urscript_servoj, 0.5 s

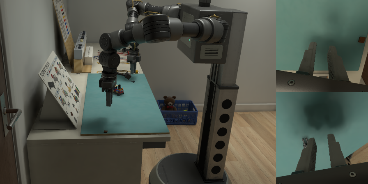R joints 97 40 -124 128 -63 -13 25, 389 -277 69, 1 0 -100, -53 -85 -1, 21. L joints 99 36 -118 88 -68 9 128, 565 324 109, -1 -1 -100, 23 97 -1, 21. Torso joints 756. Base. Camera 610 1610 668, -13 -92 -36, -99 12 4
servoj([1.6975, 0.7017, -2.1652, 2.2414, -1.0944, -0.2343, 0.4365]) # right
rq_move(205) # right
servoj([1.7285, 0.6285, -2.0591, 1.5322, -1.1783, 0.1516, 2.2352]) # left
rq_move(206) # left
set_torso([0.756])
set_base([0.000, 0.000, 0.0000])

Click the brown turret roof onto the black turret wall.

servoj([1.6997, 0.7027, -2.1648, 2.2429, -1.0954, -0.2324, 0.4371]) # right
servoj([1.6516, 0.6925, -2.1455, 1.2723, -1.0864, 0.2122, 2.0497]) # left
set_torso([0.755])
set_base([0.000, 0.000, -0.0001])
